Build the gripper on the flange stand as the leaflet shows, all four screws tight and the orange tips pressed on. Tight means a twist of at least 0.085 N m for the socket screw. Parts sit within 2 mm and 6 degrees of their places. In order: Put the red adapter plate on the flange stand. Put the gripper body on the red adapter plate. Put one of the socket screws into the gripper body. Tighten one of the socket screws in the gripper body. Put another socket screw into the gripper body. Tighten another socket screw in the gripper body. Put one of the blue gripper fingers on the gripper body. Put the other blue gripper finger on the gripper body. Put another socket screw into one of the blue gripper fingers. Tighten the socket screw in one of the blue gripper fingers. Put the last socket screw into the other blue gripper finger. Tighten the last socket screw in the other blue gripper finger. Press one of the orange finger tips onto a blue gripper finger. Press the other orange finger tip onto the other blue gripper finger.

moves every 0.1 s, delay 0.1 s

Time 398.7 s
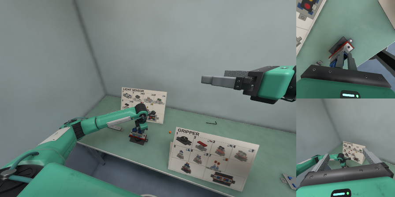C540 R547530316448531580585510551110e637581275 L486661354499600501534501406014e399613322 E515540

L499499498500504500486
L500499497500524500500
L500499496500545500500e498490506
L500499496500556500500
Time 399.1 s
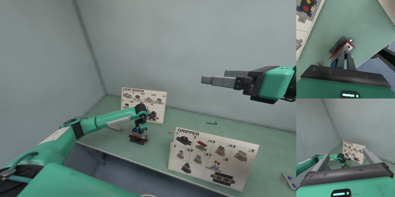C540 R547530316448531580585510551110e637582275 L486661353500600502521502402009e399612323 E515540

L499499496499558501500
L498499496499558501500
L497499497500554500500
L498499498500534500500
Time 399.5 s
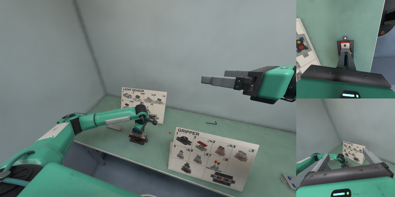C540 R547530316448531580585510551110e637582275 L486661352499600501442501418009e397606326 E515540

L499499499500513500500
hold
L500499500500500500500
L500499500500496500514
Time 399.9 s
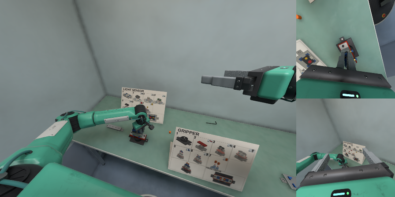C540 R547530316448531580585510551110e637582275 L486661351500600501420501439009e396603327 E515540

L501499500500477500505
L501499501501455500500
L501499502501444500500
L501499502501442500500
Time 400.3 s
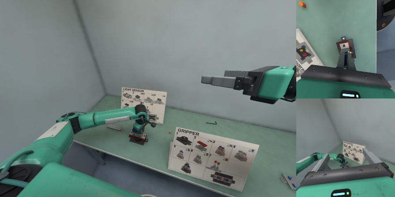C540 R547530316448531580585510551110e637582275 L486661352500600501444501417009e397606326 E515540

L500499502500442499500e507519491
L499499503500446499500
L500500501500466500500
L500499499501487500500
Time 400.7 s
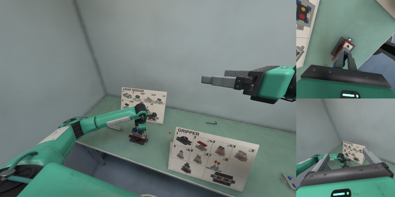C540 R547530316448531580585510551110e637581275 L486661353500600501523501403014e399612322 E515540

hold
hold
L500500498500524500486
L500500497500547501500
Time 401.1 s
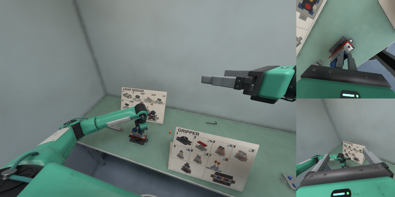C540 R547530316448531580585510551110e637581275 L486661353500600502534501406014e399613322 E515540

L500499496500557501500
L499499496500558500500
L498499496499558500500
L498499497499554501500
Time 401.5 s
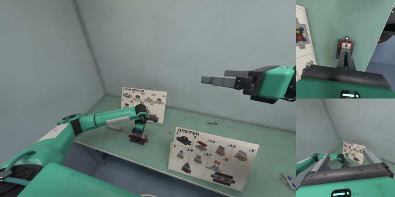C540 R547530316448531580585510551110e637581275 L486661352500600502461502408009e397607325 E515540

L498499498500535501500
hold
L499499499500502500500
hold
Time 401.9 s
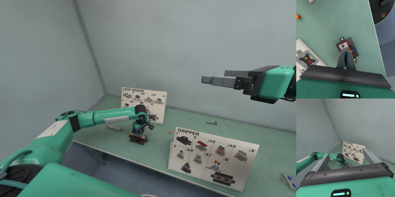C540 R547530316448531580585510551110e637581275 L486661351500600501420501439009e396603327 E515540

L500499500500496500515
L501499500500477500505
L502499501500455500500
L501499501501444500500e506518492
